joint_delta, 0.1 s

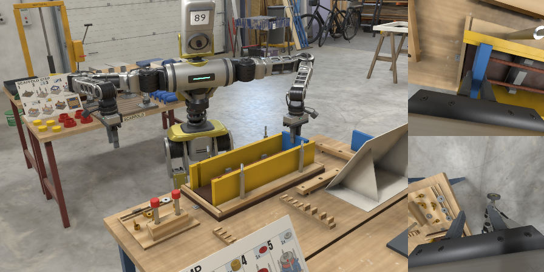R joints 83 103 -77 130 -84 94 100, 268 -401 1029, 1 1 -100, -96 -29 -1, 50. L joints 76 95 -93 131 -101 76 58, 280 369 928, 1 0 -100, 36 -93 0, 18. Torso joints 452. Base. Camera 1664 -359 1604, -90 21 -39, 24 97 -5

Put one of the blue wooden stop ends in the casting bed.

R500500500500500500499500 L484493488496481477508482 B500500500
